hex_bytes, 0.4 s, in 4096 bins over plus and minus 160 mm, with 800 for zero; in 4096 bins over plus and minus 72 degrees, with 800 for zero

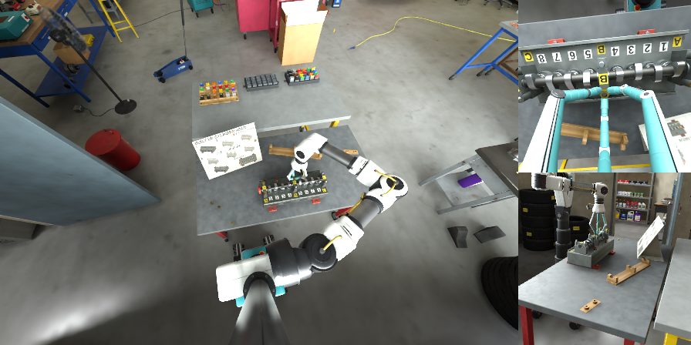R 207 955 459, 0 100 0, -91 0 42, 12, tips 0 -12 198, 10 6 199, -11 6 198. Base. Camera 1137, 0 89 46, 100 1 0

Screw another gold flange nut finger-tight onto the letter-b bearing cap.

8057F68007FF800779EB28007488398DE86685572988485F800800800
